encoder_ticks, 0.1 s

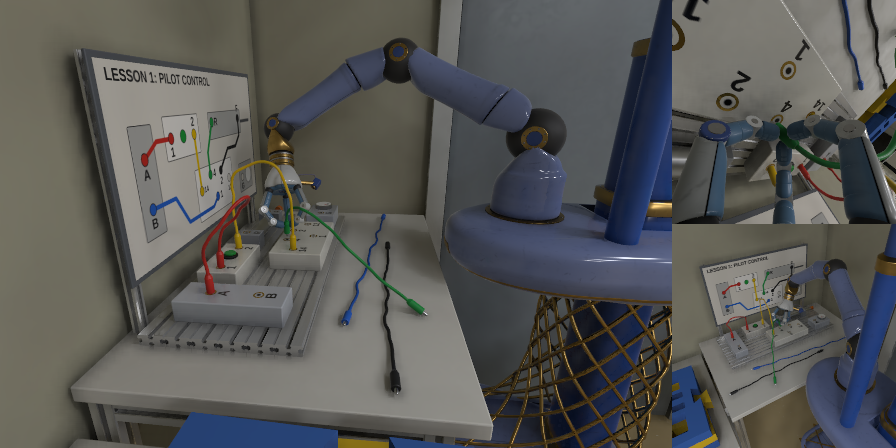R joints 22 57 24 72 8 67 -108, 593 40 87, -16 48 -86, -12 86 50, 12, tips 0 -14 132, 12 5 132, -12 7 132. Torso joints 536. Base. Camera 375 848 378, 12 -94 -32, -99 -12 -1
2294,2692,2324,2863,2139,2815,815,12,0,-14,132,12,5,132,-12,7,132,536,0,0,2048

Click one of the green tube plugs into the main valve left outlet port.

2315,2758,2354,2768,2160,2932,772,0,0,-14,132,-2,3,122,1,2,122,536,0,0,2048
